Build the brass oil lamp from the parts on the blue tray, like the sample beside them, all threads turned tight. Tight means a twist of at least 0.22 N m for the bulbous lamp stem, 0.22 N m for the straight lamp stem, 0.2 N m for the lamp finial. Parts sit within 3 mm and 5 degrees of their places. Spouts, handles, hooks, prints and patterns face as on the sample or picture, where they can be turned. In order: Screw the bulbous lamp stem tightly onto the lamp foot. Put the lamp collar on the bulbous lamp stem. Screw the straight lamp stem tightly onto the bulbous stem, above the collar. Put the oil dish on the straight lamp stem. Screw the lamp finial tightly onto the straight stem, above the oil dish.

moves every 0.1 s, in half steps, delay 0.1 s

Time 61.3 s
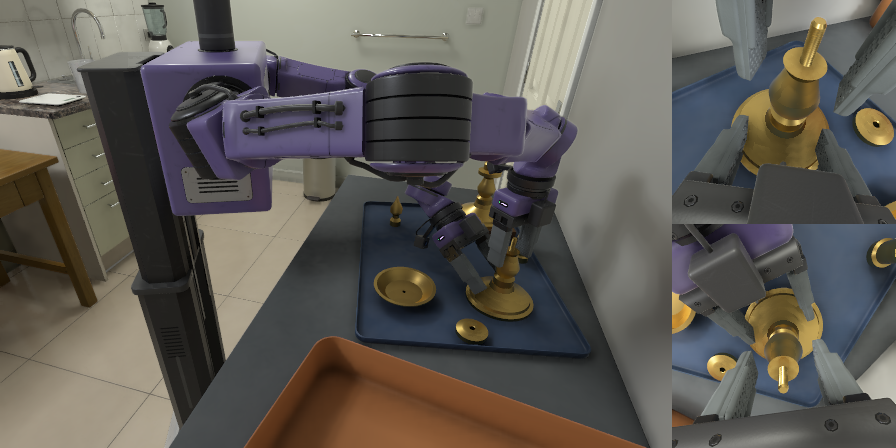C530 R575593396500600499588500548058e516519340 L573610398551558436422500438072e515546504

R491432488500414500500e484494481
R485442479500414500500e477500472
R475460469500414502500e473512463
R469476460500414502500
R466498456498414502500
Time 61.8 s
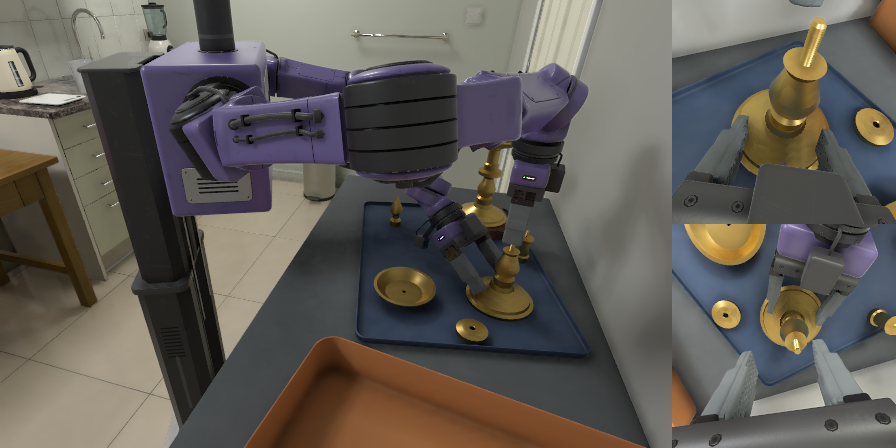C530 R572579391501600500538500593058e512517335 L573610398551558436422500438072e515546505

R466514456498414500500
R469530462498416500500
R472538465500416502500e470536466
R477544468500414502500e475538473
R477550470500414502511e474536473
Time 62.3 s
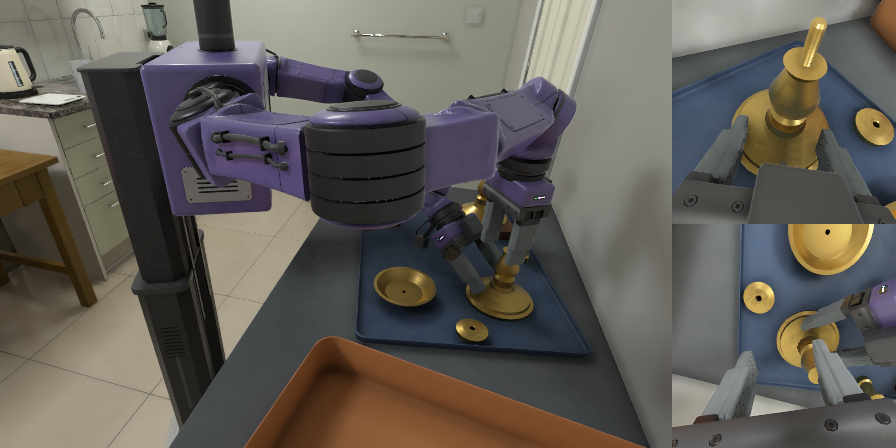C530 R564585382500600500464500593058e503525324 L573610398551558436422500438072e515546504

R480554474500414500500e477532479
R480558476500414500500
R480562476500414500500
R479566472500416500500
R479566472500422500500
